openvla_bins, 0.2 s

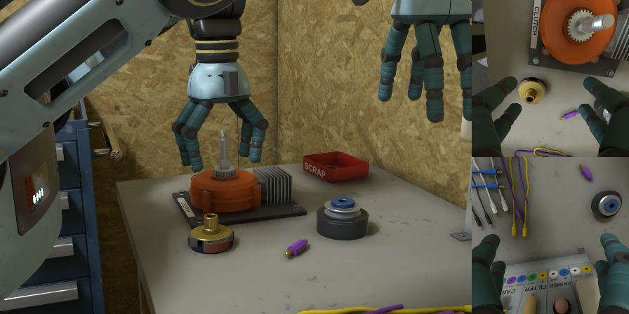R 204 -64 592, 2 97 26, -11 -25 96, 112, tips 19 -66 131, 19 66 131, -19 66 131, -19 -66 131. L -21 -3 785, 3 97 24, 90 -13 41, 75, tips 19 45 131, 19 -46 131, -19 -44 131, -19 44 131. Base. Camera 313, -2 -97 -26

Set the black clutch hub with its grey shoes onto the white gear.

128 128 128 128 128 128 255 128 128 128 128 128 128 128 128 128 128 128 128 123 148 106 131 141 132 170 128 128 128 128 128 128 128 128 128 128 128 128 128 128 128
